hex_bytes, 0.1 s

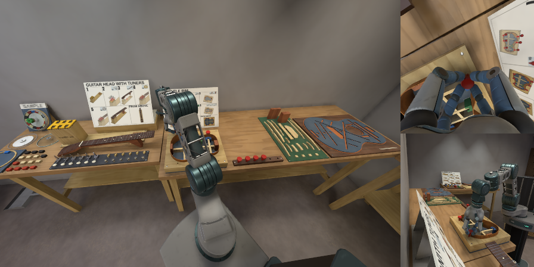R -160 598 669, 10 99 6, 90 -12 43, 24, tips 0 -20 156, 21 0 157, 0 22 157, -21 0 156. Base. Head -37 43. Camera 693, 0 68 73, 100 0 0

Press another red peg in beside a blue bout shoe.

802816808862805801F327FA8197ED7D98007E08007DA7E08268007E6800800800800800
